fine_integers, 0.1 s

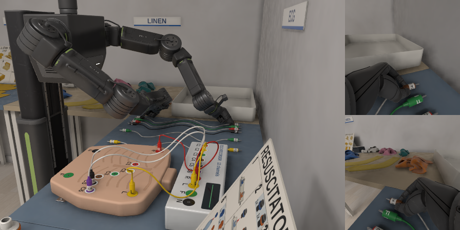R 241 239 11, -66 1 -75, 0 100 1, 1, tips 14 29 105, 13 49 106, 5 36 57, -8 34 51, -18 33 46. L 662 239 11, 66 1 -76, 1 -100 0, 1, tips 14 -29 104, 14 -48 105, 5 -37 58, -8 -33 52, -17 -33 47. Base. Camera 663 -994 431, -21 93 -30, 98 22 0
24119,23877,1117,-25,-24227,-102,69,1403,2920,10452,1322,4860,10551,539,3639,5727,-820,3355,5124,-1751,3279,4608,66196,23868,1063,-29387,-111,-10975,130,1426,-2878,10403,1392,-4841,10522,544,-3695,5784,-807,-3342,5219,-1737,-3307,4720,0,0,0

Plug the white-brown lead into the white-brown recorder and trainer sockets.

24217,23858,1788,-52,-24244,-80,0,1393,4483,9897,1569,3397,9991,538,3638,5457,-823,3359,4987,-1735,3274,4515,66228,23926,1788,-29398,-126,-10948,12,1437,-4131,9963,1559,-3590,10022,542,-3692,5617,-809,-3346,5080,-1737,-3306,4525,2,-17,-1
